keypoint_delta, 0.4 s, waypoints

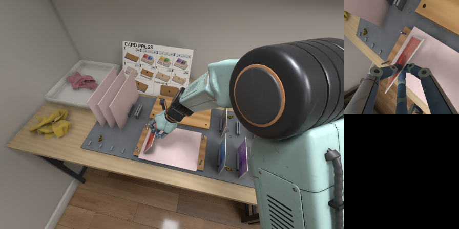R -71 609 374, -45 89 9, 87 46 -18, 0, tips 0 -10 146, 6 4 146, -5 4 146. Base. Camera 738, 0 79 61, 100 0 0

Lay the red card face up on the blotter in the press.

R500503500500499500500499500t500509495i490495493m511493493
